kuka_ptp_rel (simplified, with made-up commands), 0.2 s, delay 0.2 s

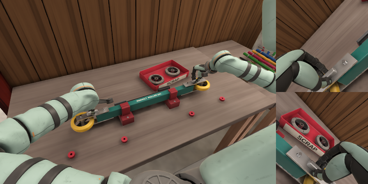R joints 38 59 -27 113 67 -92 77, 533 -278 108, 6 1 -100, 100 -5 6, 7, tips 13 28 104, 17 47 106, 4 49 105. L joints 77 77 -80 112 70 -64 87, 536 270 107, 0 -2 -100, -100 -3 0, 7, tips 13 -28 104, 17 -47 105, 4 -49 105. Torso joints 242. Base. Camera 40 282 636, 67 -31 -67, -41 -91 1

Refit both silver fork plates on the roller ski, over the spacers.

R: PTP_REL {A1 -0.32, A2 -0.17, A3 -0.11, A4 -0.18, A5 -0.54, A6 0.48, A7 -0.24}
R: GRIP(0.0)
L: PTP_REL {A1 -0.28, A2 -0.12, A3 -0.03, A4 -0.21, A5 -0.35, A6 0.26, A7 -0.05}
L: GRIP(0.0)
